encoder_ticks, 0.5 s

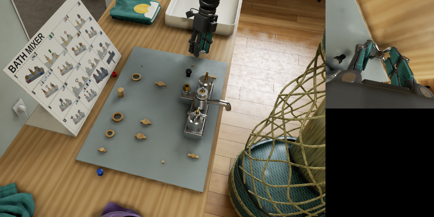R joints 130 66 1 134 -129 -34 145, 433 -382 44, 15 14 -98, -92 -35 -18, 45. Torso joints 816. Camera 845 462 797, -18 -60 -78, -96 29 0
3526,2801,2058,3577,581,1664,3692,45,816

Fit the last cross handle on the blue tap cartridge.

3488,2680,2204,3623,696,1584,3806,35,817
